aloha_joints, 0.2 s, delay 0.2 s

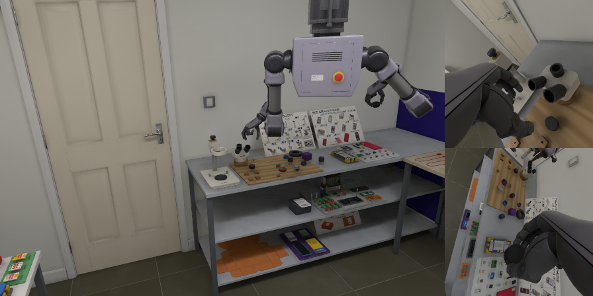R joints 11 44 125 66 -95 -61, 460 -355 1212, 34 -25 -91, 10 97 -23, 33, tips 15 21 124, 22 69 125, 5 69 125, -12 43 55, -28 40 51. L joints 4 0 92 -38 -99 90, 400 380 1008, -2 1 -100, 10 -99 -1, 58, tips 15 -11 124, 24 -84 125, 5 -84 125, -11 -40 67, -27 -37 59. Torso joints 762. Base. Camera -1581 172 1639, 93 19 -33, 18 -98 -5
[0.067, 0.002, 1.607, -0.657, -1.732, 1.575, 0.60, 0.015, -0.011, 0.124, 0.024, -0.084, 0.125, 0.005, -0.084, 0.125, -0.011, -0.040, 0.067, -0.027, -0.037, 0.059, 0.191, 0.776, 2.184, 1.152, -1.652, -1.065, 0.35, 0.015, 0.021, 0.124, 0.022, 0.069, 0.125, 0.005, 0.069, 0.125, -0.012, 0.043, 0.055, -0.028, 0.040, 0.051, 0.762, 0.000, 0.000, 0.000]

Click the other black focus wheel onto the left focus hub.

[0.077, 0.005, 1.218, -0.645, -1.433, 1.846, 0.60, 0.015, -0.011, 0.124, 0.024, -0.083, 0.125, 0.005, -0.083, 0.125, -0.011, -0.040, 0.067, -0.027, -0.037, 0.059, 0.190, 0.777, 2.183, 1.154, -1.651, -1.064, 0.19, 0.018, 0.052, 0.114, 0.021, 0.055, 0.121, 0.005, 0.052, 0.117, -0.012, 0.042, 0.056, -0.027, 0.039, 0.051, 0.762, 0.000, 0.000, 0.000]
